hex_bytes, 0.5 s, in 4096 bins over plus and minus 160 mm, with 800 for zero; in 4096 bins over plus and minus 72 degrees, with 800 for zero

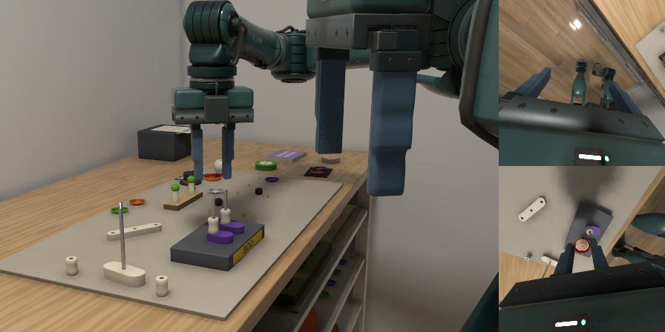R -53 191 760, -1 100 0, 97 1 24, 30. L 73 80 367, 0 100 0, -14 0 99, 110. Base. Camera 1165, 0 24 97, 100 0 0

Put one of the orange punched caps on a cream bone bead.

7187CE7FF800800800C6F800800800800800800000800800800
